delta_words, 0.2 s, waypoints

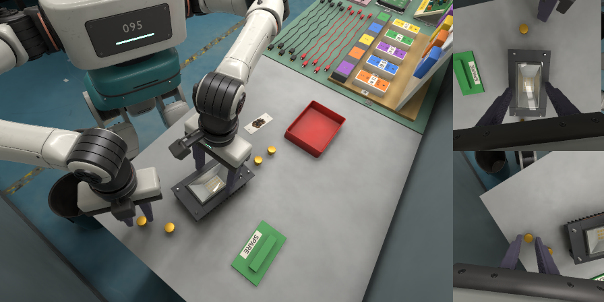R -154 566 185, 0 100 0, 96 0 28, 32. L 10 535 280, 0 100 0, -78 0 63, 80. Base. Camera 613, 6 84 55, 100 -7 0

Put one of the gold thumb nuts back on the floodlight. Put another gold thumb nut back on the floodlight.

R down 1 cw 1 L right 50 up 10 away 30 ccw 19 close 40
